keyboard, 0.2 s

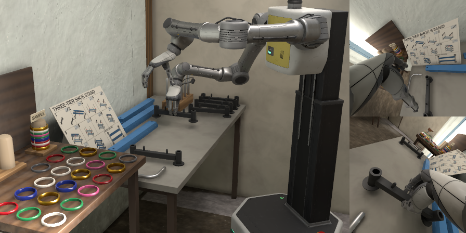R 1 735 2350, 0 100 1, -36 1 -93, 16, tips 16 32 134, 26 65 135, 6 65 135, -11 47 60. L -70 460 1895, 0 100 0, 96 0 28, 104, tips 9 10 133, 25 -112 135, 6 -113 135, -11 -113 131. Base. Camera 809, 0 31 95, 100 0 0

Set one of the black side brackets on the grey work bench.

R> d20 r8 s38 q1 x15
